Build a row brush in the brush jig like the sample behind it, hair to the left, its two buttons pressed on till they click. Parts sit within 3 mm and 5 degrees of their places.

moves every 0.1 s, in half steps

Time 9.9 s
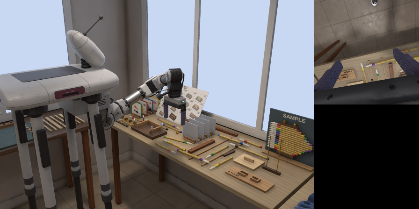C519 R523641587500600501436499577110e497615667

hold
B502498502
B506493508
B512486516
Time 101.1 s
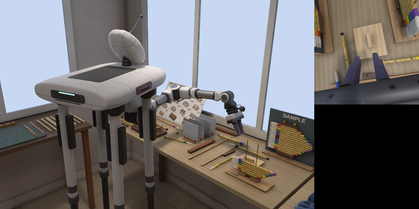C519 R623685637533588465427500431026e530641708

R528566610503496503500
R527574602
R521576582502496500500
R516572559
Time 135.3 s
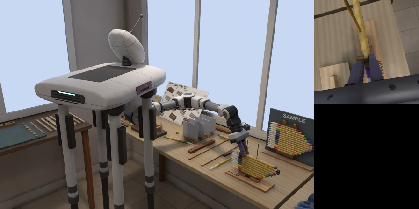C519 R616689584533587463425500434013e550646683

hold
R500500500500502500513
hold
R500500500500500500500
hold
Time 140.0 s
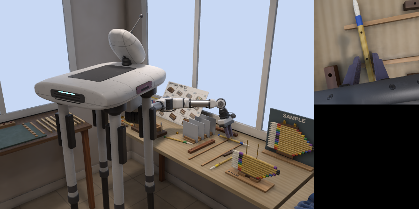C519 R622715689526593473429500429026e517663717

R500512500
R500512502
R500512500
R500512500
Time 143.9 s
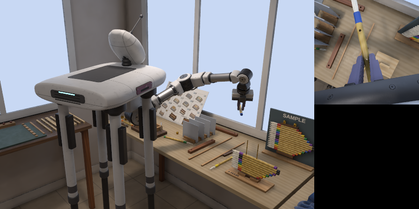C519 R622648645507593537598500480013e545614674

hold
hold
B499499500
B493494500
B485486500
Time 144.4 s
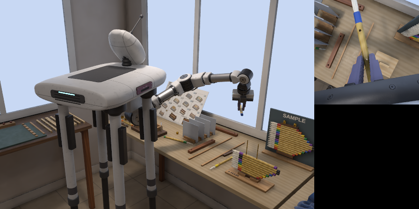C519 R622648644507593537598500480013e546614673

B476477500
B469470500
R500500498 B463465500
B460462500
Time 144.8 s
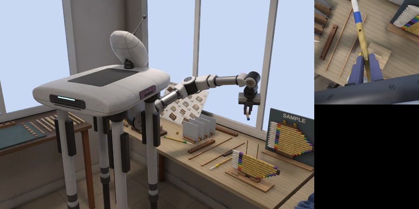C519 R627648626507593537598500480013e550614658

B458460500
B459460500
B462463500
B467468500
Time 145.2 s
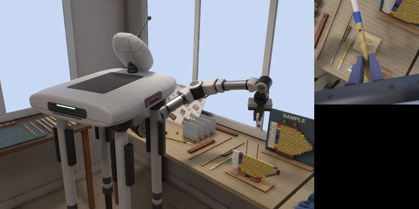C519 R633648604507593537598500480013e556614635

B473475500
B481482500
B490491500
hold
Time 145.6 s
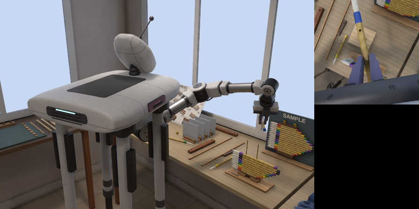C519 R636648594507592537598500480013e559614623

hold
hold
hold
hold
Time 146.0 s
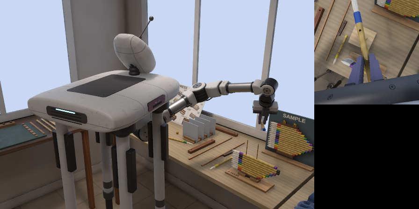C519 R635648595507593537598500480013e559614624

hold
R500500498500498500500
R500502492500490500500
R497506483500480500500
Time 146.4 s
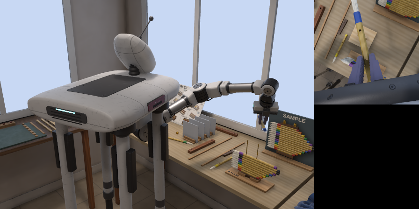C519 R635648594506593537599500484013e559614623

R496510472500462500500
R495512464500446500500e522500443
R494512460500434500500e519488430
R494512460500430500500e512480427
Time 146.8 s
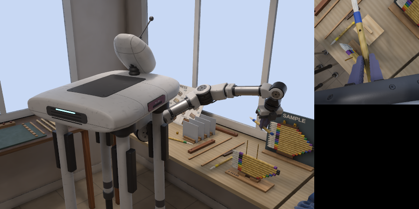C519 R634651588493592537599500517013e563614613

R495516458498428500500e510484426
R497518456498430500500e511496429
R497528454498444500500e514510446
R497538456500464500500e513518466
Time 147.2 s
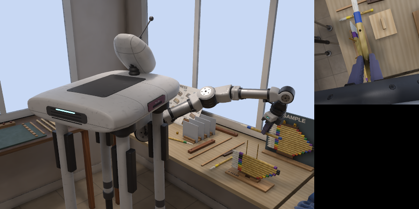C519 R634655579477593530580500560013e565613599

R498540471500482500500
R499532485
R500518498
hold
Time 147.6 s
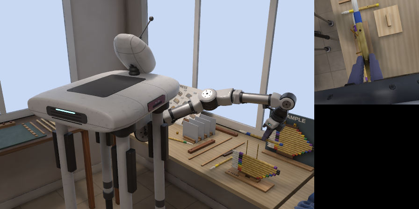C519 R633661575475593528575500567013e567616598

hold
R500500500
R496502499
R482504498500500502500
R468508495501500504500
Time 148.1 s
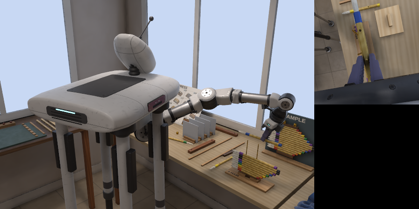C519 R631662575475593528575500566013e566615599

R462510494
R469512493501500504500
R482512496
R494514499
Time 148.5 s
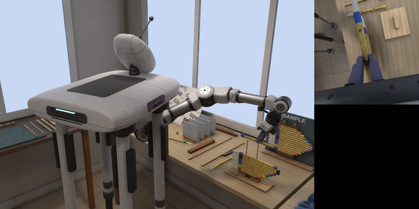C519 R626664574473592529575501566013e565613604

R500512500
R500512500
R500512500
R500512500
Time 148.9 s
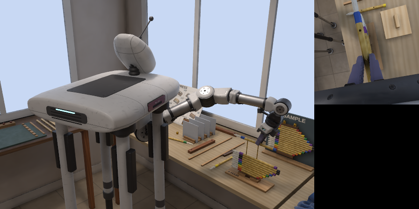C519 R626667574473592529575502566013e565614605

hold
hold
hold
R500516500
R500534500
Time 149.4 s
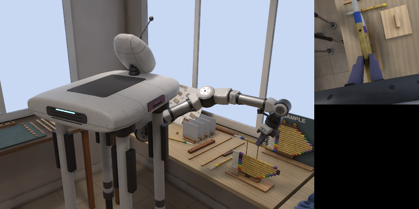C519 R626668574473592529575502566013e565614605

R500556502
R500566500
R500566500
R500558498
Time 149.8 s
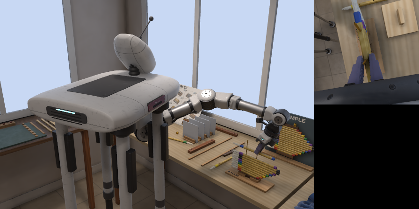C519 R626681574472592529575502566013e567619607

R500540500
R500526500
R500512500500498498500
hold
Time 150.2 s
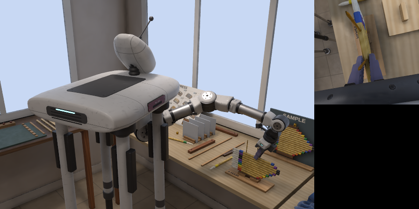C519 R625687574473592529575501567013e567622608

hold
hold
R500500500
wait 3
R500500500500500500513
hold
hold
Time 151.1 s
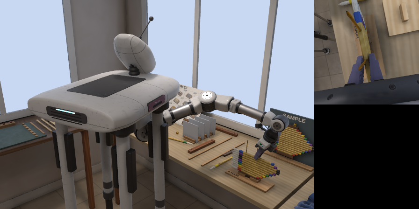C519 R625687574473592529574501567013e567621608

hold
hold
hold
R503496497
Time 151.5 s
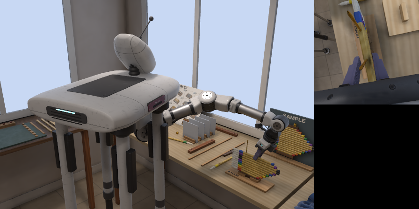C519 R625687574473592529574501567026e567621608

R510486490
R518466481
R524432474
R521400476500502500500
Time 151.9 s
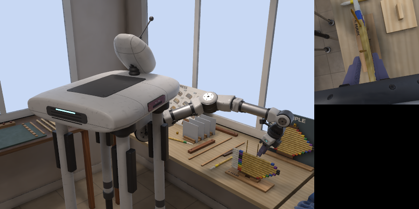C519 R629677570473592529574501567026e568621602

R511380486500504500500
R492386509500510500500e479446483
R466414546498522498500e459426550
R442454580497536497500e437422611
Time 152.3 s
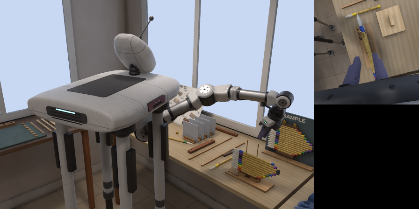C519 R628658572476592530579501561026e564610600

R426494599493544496500e427444650
R421518600489550496500e424480666
R422532596483556494500e424528676
R425536594477560493500e417552670
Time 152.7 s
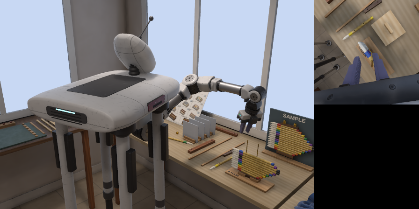C519 R611660594492596528597501525026e549605632

R427536593473560494500e401558657
R427534591470562498500
R427536585469564502500
R427538583472564506500
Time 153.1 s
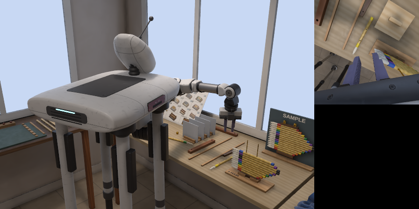C519 R596667612501600508598501480026e528617661

R427538583476566507500e398562574
R427538585482568508500e404560559
R424538588489568506500e402552547
R426538589497570503500e397526533
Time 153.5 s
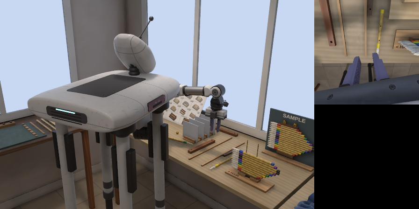C519 R580675630497600496578500438026e507630675

R427538591505570497500e393520524
R429538591510570492500
R431540592511568486500
R433540592510566480500
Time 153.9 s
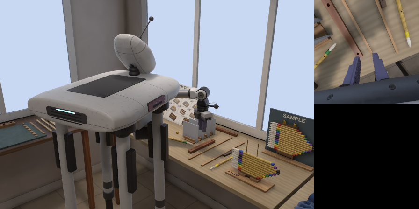C519 R568682646503600502545500411026e484637679

R434538590510564473500
R432538590506564471500
R429542591504564472500
R427544593502562474500
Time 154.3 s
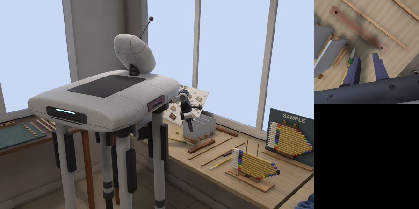C519 R552691667526597499496500400026e454655675

R425544592499560477500
R426546590497556483500
R424548588498550489500
R427550583499542494500
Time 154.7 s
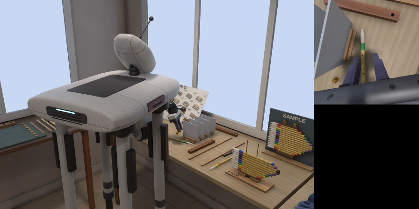C519 R537700685534593485460500408026e437670665

R438550571498534498500
R454546552500524500500
R475538530
R489526512
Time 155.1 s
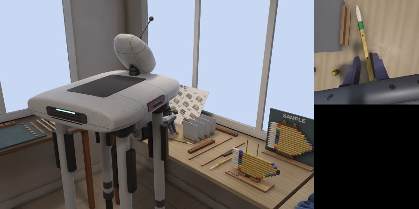C519 R529709694532593480447500415026e434675662

R500514502
hold
hold
R500498500
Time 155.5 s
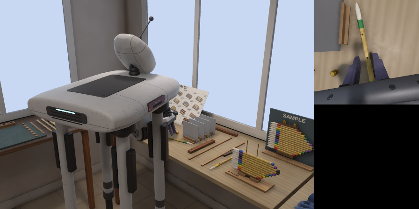C519 R529710694532593480448500415026e434675662

hold
hold
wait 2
R500510502500502500500
R502522502
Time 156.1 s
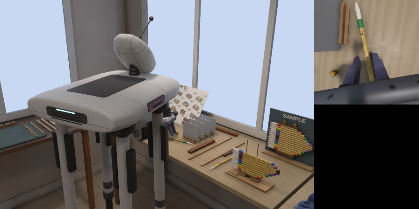C519 R529711694532593480447500415026e434675662

R502532502
R502536500e502524492
R500532500e502524492
R500526500
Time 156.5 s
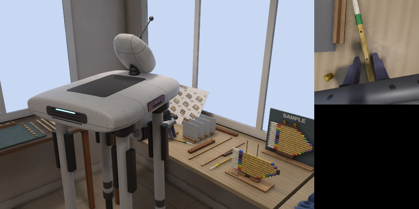C519 R529718695532593480447500415026e435679660

R500516502
R500510502
hold
hold
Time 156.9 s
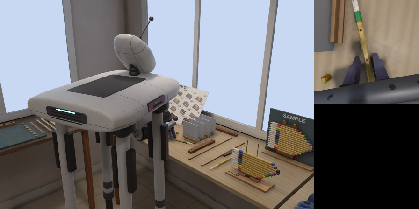C519 R529720695532593480447500415026e435681660

hold
R500500500500500500474
hold
hold
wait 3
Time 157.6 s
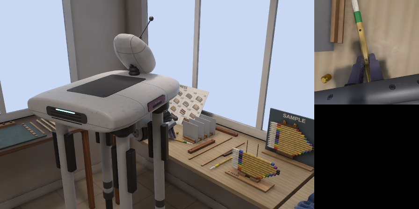C519 R529720695532593480447500415014e435681660

R500490498
R501476494
R507456477500494500500
R515436450500482500500
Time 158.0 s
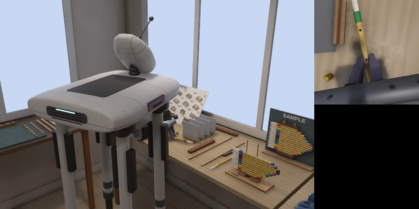C519 R530715693532593481448500415013e434679660

R522426425502470502500
R527424410503462505500
R529426404502458509500
R529428402501452515500
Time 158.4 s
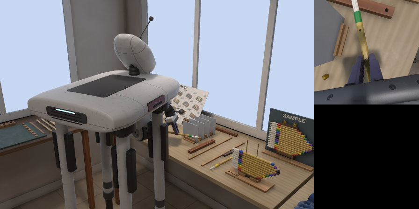C519 R534702678533594490467501406013e432671661

R529430400500448518500e540424543
R532432398499444522500
R534434399498442526500
R536436399496438528500
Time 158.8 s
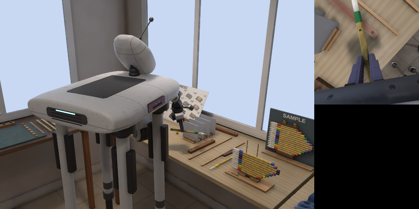C519 R540688658521598501504500400013e444651671

R538438400492436527500
R540440400488436526500
R546440401487434522500
R552444401488432516500e612408493
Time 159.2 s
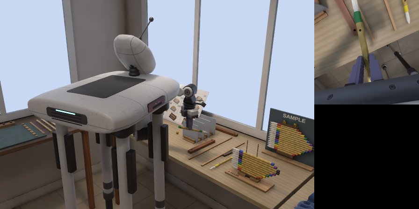C519 R548673635499600500551501414013e469627675

R560446400490432508500e607424486
R569450404496432501500e611450487
R576456410503430497500e618472484
R583462416509432494500e630484477
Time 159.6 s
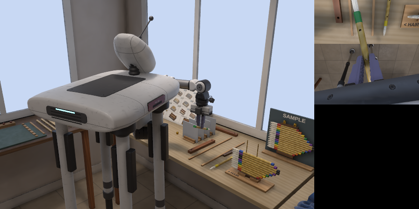C519 R562663616497600497585501448013e493615672

R588466423516434491500e639486464
R593470430522434492500e644482447
R596476435526434495500e635462424
R601480438529436498500e635464406
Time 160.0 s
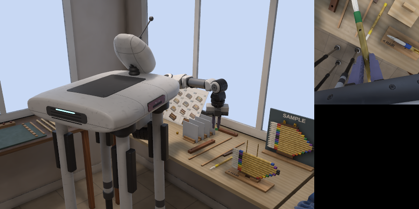C519 R581657601499599511600501492013e521610661

R605482441529440500500e629472393
R608488443526442502500e620478380
R610492446522444505500e606488375
R611496448518448504500e599506372
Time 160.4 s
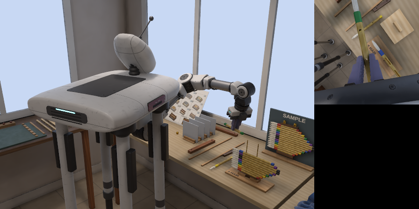C519 R603654589489596527594501533013e546606637

R613502450513452505500e590526374
R612508454507458504500e581532368
R603514459503464503500e565530369
R589522464502472500500e547530375
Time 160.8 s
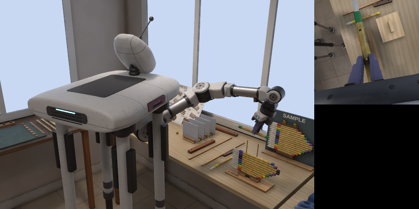C519 R625655579477593529580501561013e562611610

R565528475502482498500e533528403
R535532487e516522452
R515526499
R503514503498500500500
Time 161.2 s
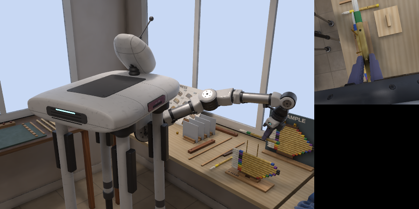C519 R633660575475593528575500567013e567616597

hold
R500502502
hold
R492502500
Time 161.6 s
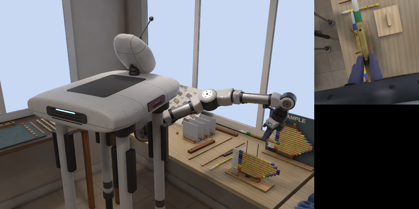C519 R633661576475593528574500567013e567616598

R477504495
R462508494498500500500
R462510494
R472512496498498502500
